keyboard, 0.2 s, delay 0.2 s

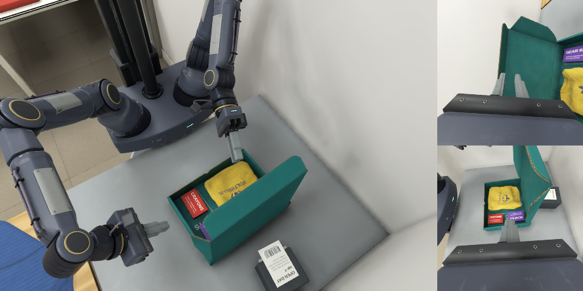R -133 682 174, 59 71 39, 55 0 -84, 0. L 51 636 344, 21 29 -93, -20 95 25, 20. Base. Camera 985, 0 86 51, 100 0 0

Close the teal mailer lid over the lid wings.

R> z4 L> d6 f1 w1 i5 e2 j4
